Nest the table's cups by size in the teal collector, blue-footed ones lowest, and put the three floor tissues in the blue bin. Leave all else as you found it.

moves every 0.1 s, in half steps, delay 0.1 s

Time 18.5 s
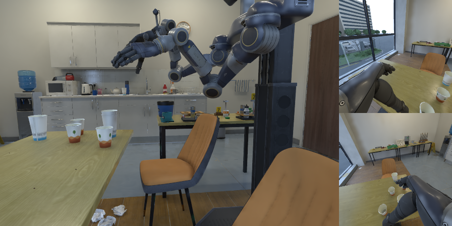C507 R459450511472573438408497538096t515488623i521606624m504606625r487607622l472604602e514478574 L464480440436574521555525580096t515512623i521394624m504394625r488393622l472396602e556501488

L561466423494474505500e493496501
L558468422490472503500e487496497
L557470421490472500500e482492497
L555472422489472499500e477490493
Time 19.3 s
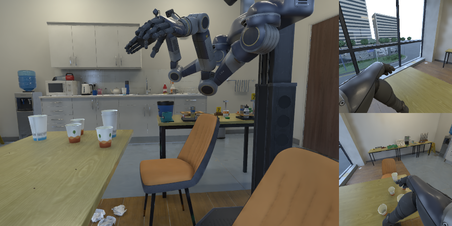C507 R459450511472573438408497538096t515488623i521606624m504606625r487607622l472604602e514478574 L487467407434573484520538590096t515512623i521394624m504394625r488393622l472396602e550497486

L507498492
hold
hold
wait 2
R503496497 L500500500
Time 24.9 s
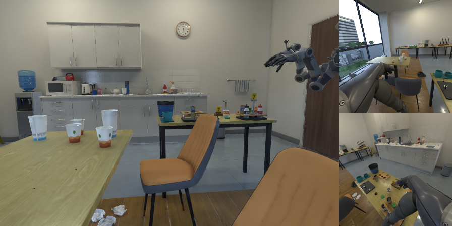C507 R742450708439573470453497588096t515488623i521606624m504606625r487607622l472604602e826478721 L696467610439573529573538557096t515512623i521394624m504394625r488393622l472396602e797498631

B470475485
B473477486
B476479488
B479482490
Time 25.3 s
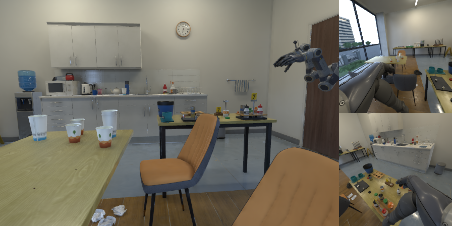C507 R765450713437573473457497590096t515488623i521606624m504606625r487607622l472604602e847478723 L715467618440573532575538554096t515512623i521394624m504394625r488393622l472396602e815498634

B482484491
B484487492
B487489494
B491492496
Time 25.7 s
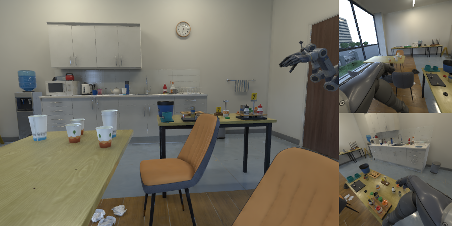C507 R777450716437573474459497591096t515488623i521606624m504606625r487607622l472604602e860478723 L724467621441573533576538552096t515512623i521394624m504394625r488393622l472396602e825498636

B494495497
hold
hold
hold
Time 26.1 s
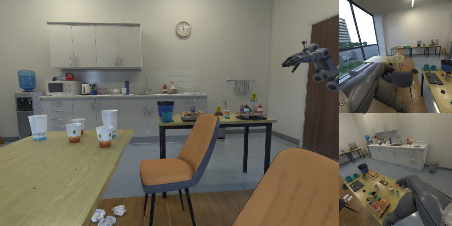C507 R780450716437573475460497592096t515488623i521606624m504606625r487607622l472604602e862478723 L727467622441573534577538551096t515512623i521394624m504394625r488393622l472396602e827498636

hold
hold
hold
B501499500
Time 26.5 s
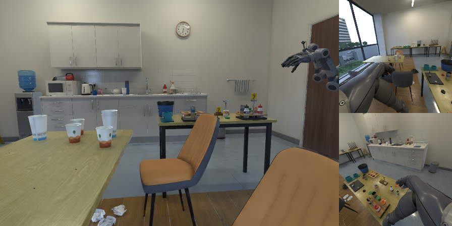C507 R780450716437573475460497592096t515488623i521606624m504606625r487607622l472604602e862478723 L727467622441573534577538552096t515512623i521394624m504394625r488393622l472396602e827498636

B502497501
B504493503
B506490504
B509486505
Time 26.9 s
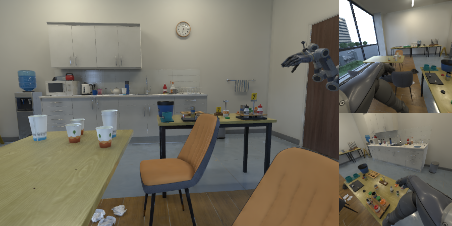C507 R779450718437573475460497591096t515488623i521606624m504606625r487607622l472604602e862478726 L727468623441573534577538552096t515512623i521394624m504394625r488393622l472396602e827498639

B511483507
B512480508
B514478509
B516475510
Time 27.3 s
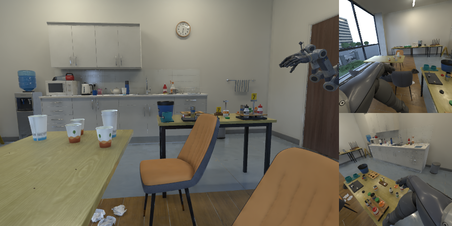C507 R778450725438573473458497591096t515488623i521606624m504606625r487607622l472604602e860478736 L728468630440573532575538554096t515512623i521394624m504394625r488393622l472396602e828498648

B518472511
B520469512
B522466514
B523463515
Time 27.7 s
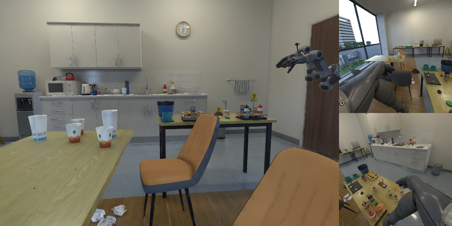C507 R775450739439573471454497589096t515488623i521606624m504606625r487607622l472604602e857478752 L729467641439573530573538557096t515512623i521394624m504394625r488393622l472396602e828498662

B525461515
B527459516
B528456518
B529454519
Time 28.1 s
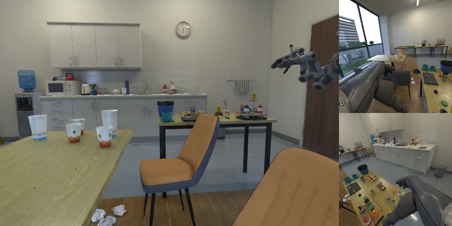C507 R771450754440573468450497587096t515488623i521606624m504606625r487607622l472604602e852478773 L729467654438573527571538560096t515512623i521394624m504394625r488393622l472396602e827498682

B531452519
B533450519
B534448521
B535446522
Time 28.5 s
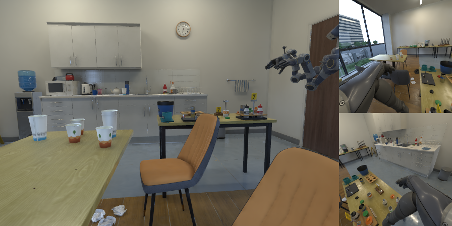C507 R764450776442573464444497583096t515488623i521606624m504606625r487607622l472604602e844478798 L729467674436573523566538564096t515512623i521394624m504394625r488393622l472396602e825498705

B536444522
B537443522
B538442523
L500500497 B538441524
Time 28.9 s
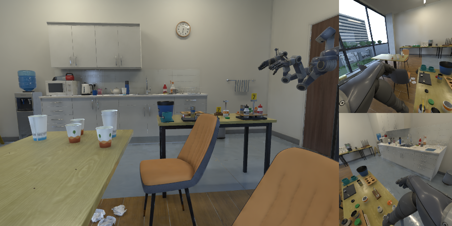C507 R755450799445573460439497579096t515488623i521606624m504606625r487607622l472604602e833478826 L727467694434573518562538569096t515512623i521394624m504394625r488393622l472396602e821498732

B539440524
B540439524
B541438525
B541438525
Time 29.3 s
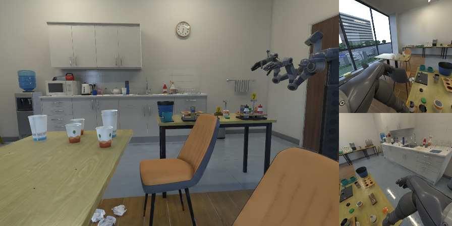C507 R745450819448573457434497575096t515488623i521606624m504606625r487607622l472604602e820478855 L724467713433573514557538573096t515512623i521394624m504394625r488393622l472396602e814498761

B541438525
B541437525
B541437525
B541437525
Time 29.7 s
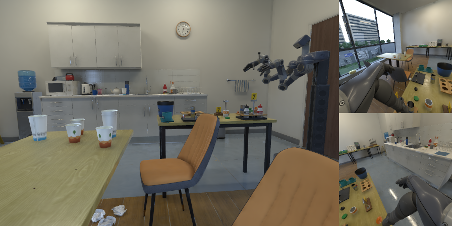C507 R732450842451573453428497569096t515488623i521606624m504606625r487607622l472604602e803478884 L719468735433573509551538577096t515512623i521394624m504394625r488393622l472396602e805498789

B541437525
B541438525
B540439525
B539439525
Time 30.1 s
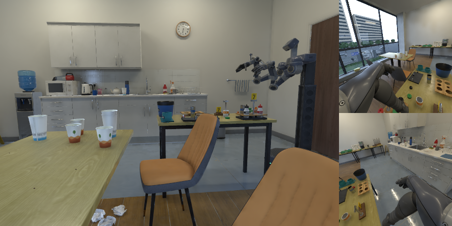C507 R717450865455573449423497564096t515488623i521606624m504606625r487607622l472604602e785478911 L712467756432573503545538581096t515512623i521394624m504394625r488393622l472396602e794498817

B539440524
B539441523
B538442523
B537444523
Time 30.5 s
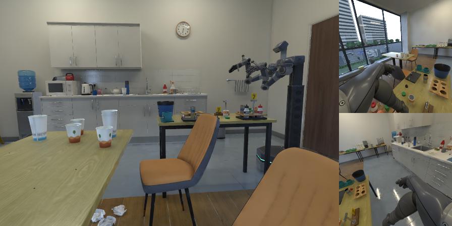C507 R699450887459573445418497557096t515488623i521606624m504606625r487607622l472604602e765478936 L703467778432573498538538584096t515512623i521394624m504394625r488393622l472396602e781498842

B535445522
B534447521
B533448521
B532450520
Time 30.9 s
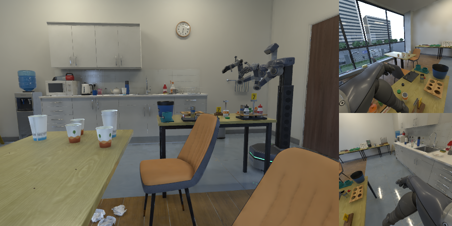C507 R685450901463573443415497552096t515488623i521606624m504606625r487607622l472604602e746478957 L696467793432573494533538586096t515512623i521394624m504394625r488393622l472396602e768498865

B531452519
B530455518
B528457517
B526459516
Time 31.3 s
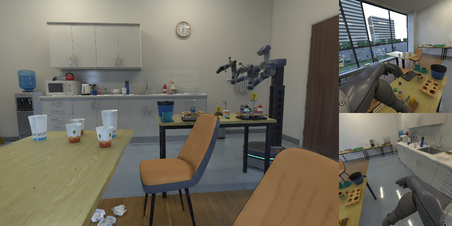C507 R669450917466573441412497547096t515488623i521606624m504606625r487607622l472604602e729478973 L687468810433573489528538588096t515512623i521394624m504394625r488393622l472396602e756498883

B525462515
B523464514
B521467513
B519469513
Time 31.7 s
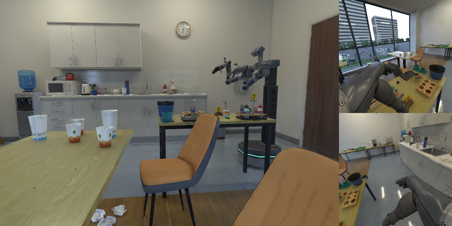C507 R659450925469573440410497543096t515488623i521606624m504606625r487607622l472604602e715478986 L680468819433573487524538589096t515512623i521394624m504394625r488393622l472396602e746498897

B518472511
B516475510
B514479508
B511482507
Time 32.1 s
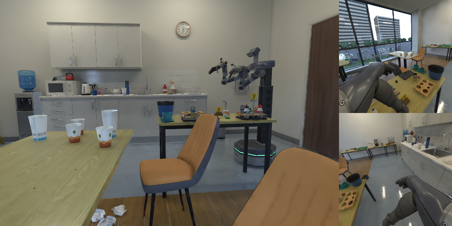C507 R650450933471573439408497540096t515488623i521606624m504606625r487607622l472604602e704478994 L675467827434573485521538590096t515512623i521394624m504394625r488393622l472396602e738498906

B510485506
B508487506
B506490504
B503494502
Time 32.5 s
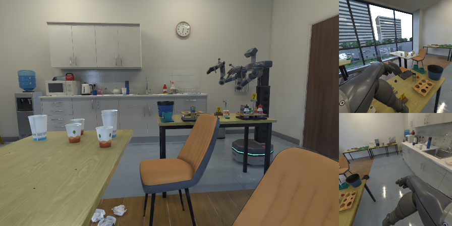C507 R645450936472573438408497538096t515488623i521606624m504606625r487607622l472604602e699478998 L672468831434573483520538590096t515512623i521394624m504394625r488393622l472396602e734498911

hold
B501499501
B503499501
B506499501
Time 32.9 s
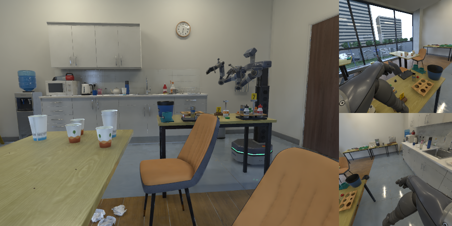C507 R644449936472573438408497538096t515488623i521606624m504606625r487607622l472604602e698478999 L672467832434573483519538590096t515512623i521394624m504394625r488393622l472396602e733498911

B508498502
B510497503
B513496503
B516496503
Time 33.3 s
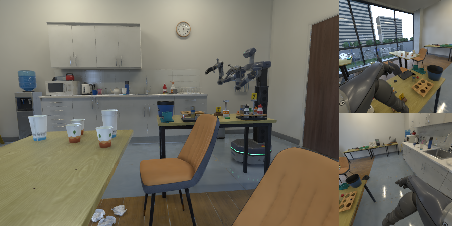C507 R640450936473573438407497537096t515488623i521606624m504606625r487607622l472604602e693478999 L668468832434573483519538591096t515512623i521394624m504394625r488393622l472396602e729498912

B518495504
B520494505
B522494506
B524494506
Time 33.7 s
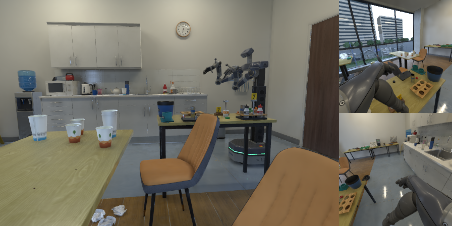C507 R631450936473573437407497536096t515488623i521606624m504606625r487607622l472604602e683478999 L661468832435573482517538591096t515512623i521394624m504394625r488393622l472396602e720498913

B527493507
B529492507
B531491508
B534491508
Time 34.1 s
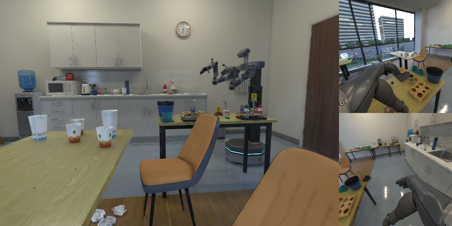C507 R618450935475573437406497534096t515488623i521606624m504606625r487607622l472604602e668478999 L650468831435573481516538591096t515512623i521394624m504394625r488393622l472396602e707498914

B536490509
B538490509
B539489510
B541489510
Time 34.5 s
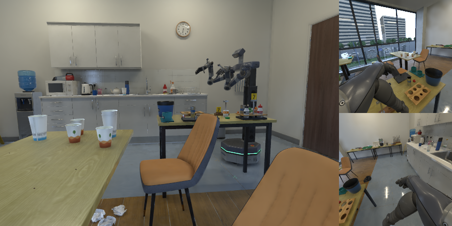C507 R601450933476573436405497532096t515488623i521606624m504606625r487607622l472604602e649478999 L636467831435573479513538592096t515512623i521394624m504394625r488393622l472396602e690498915

B543488510
B546488511
B547488512
R500500497 B548487512
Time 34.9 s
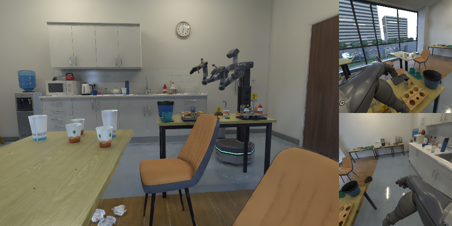C507 R581450931478573435404497528096t515488623i521606624m504606625r487607622l472604602e625478998 L619467830436573477510538592096t515512623i521394624m504394625r488393622l472396602e670498915

B550486512
B552486513
B553486513
B554486513
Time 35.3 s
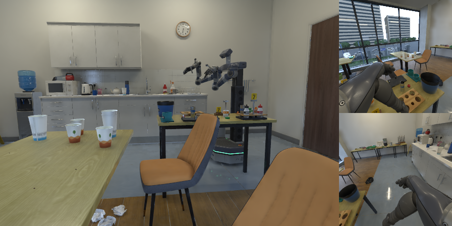C507 R554450927481573435403497524096t515488623i521606624m504606625r487607622l472604602e599478996 L597467827437573474506538592096t515512623i521394624m504394625r488393622l472396602e647498915

B556485513
B557485514
B557485514
B558485514
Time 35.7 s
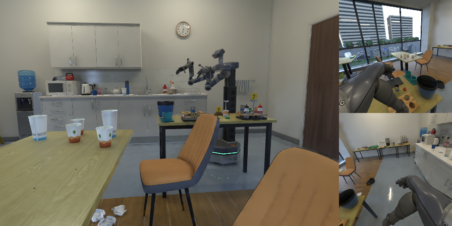C507 R532450922484573434402497521096t515488623i521606624m504606625r487607622l472604602e570478993 L578467824438573472503538592096t515512623i521394624m504394625r488393622l472396602e621498913

B560484515
B561484515
B561484515
B561484515
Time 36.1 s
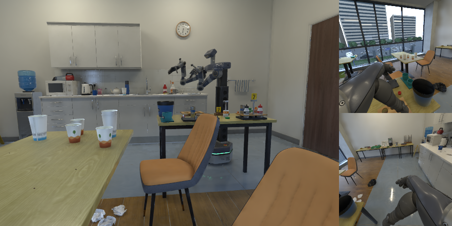C507 R501450914487573433401497516096t515488623i521606624m504606625r487607622l472604602e539478988 L552468819440573468498538592096t515512623i521394624m504394625r488393622l472396602e594498911

B562483515
B562483515
B562484515
B563484515
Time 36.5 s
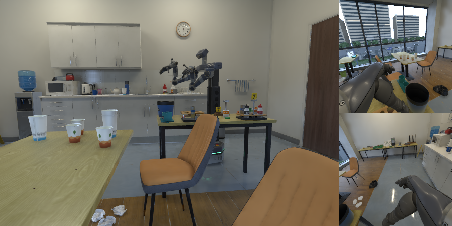C507 R473450906490573433401497511096t515488623i521606624m504606625r487607622l472604602e508478981 L529467813441573466494538592096t515512623i521394624m504394625r488393622l472396602e567498907

B563483516
B563483516
B563483515
B563484515
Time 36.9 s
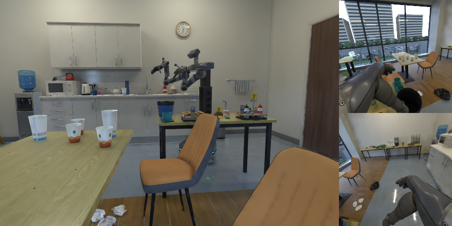C507 R449450897493573432400497507096t515488623i521606624m504606625r487607622l472604602e477478973 L508468807443573463490538592096t515512623i521394624m504394625r488393622l472396602e539498901

B562484515
B561484515
B561484515
B561484515
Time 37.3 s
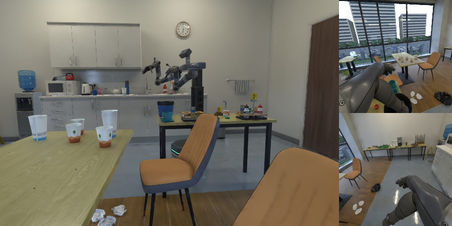C507 R422450887496573432400497502096t515488623i521606624m504606625r487607622l472604602e446478963 L485468799445573461485538591096t515512623i521394624m504394625r488393622l472396602e512498895

B560484515
B559484514
B558484514
B557485514
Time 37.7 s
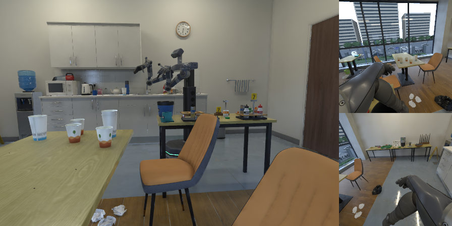C507 R396450875499573432400497498096t515488623i521606624m504606625r487607622l472604602e418478953 L464468790447573458481538591096t515512623i521394624m504394625r488393622l472396602e486498887

B556485514
B555485514
B554486513
B553486513
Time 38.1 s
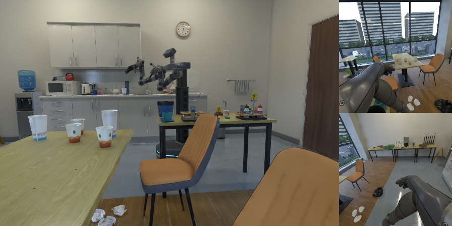C507 R373450863502573432400497493096t515488623i521606624m504606625r487607622l472604602e391478942 L444467781448573456477538590096t515512623i521394624m504394625r488393622l472396602e462498879

B551486512
B549487512
B548488512
B546488511
